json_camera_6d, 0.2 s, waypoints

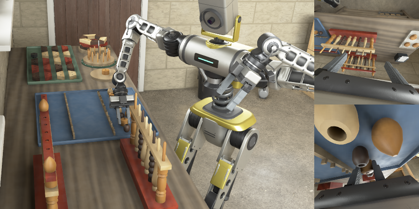R -152 80 1902, 13 97 -22, 96 -7 28, 32. L 215 -21 1298, -58 76 29, 11 43 -90, 110. Base. Camera 918, 6 -90 -43
{"right": {"position": [-0.152, 0.080, 1.902], "rotation": [-0.253, 0.253, 0.934, 0.958, -0.068, 0.278], "gripper": 0.032}, "left": {"position": [0.215, -0.021, 1.298], "rotation": [0.809, 0.485, 0.333, 0.112, 0.429, -0.896], "gripper": 0.110}, "base": [0.000, 0.000, 0.000]}

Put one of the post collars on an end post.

{"right": {"position": [-0.151, 0.069, 1.897], "rotation": [-0.253, 0.252, 0.934, 0.958, -0.068, 0.278], "gripper": 0.000}, "left": {"position": [0.215, -0.021, 1.298], "rotation": [0.809, 0.485, 0.333, 0.112, 0.429, -0.896], "gripper": 0.110}, "base": [0.000, 0.000, 0.000]}
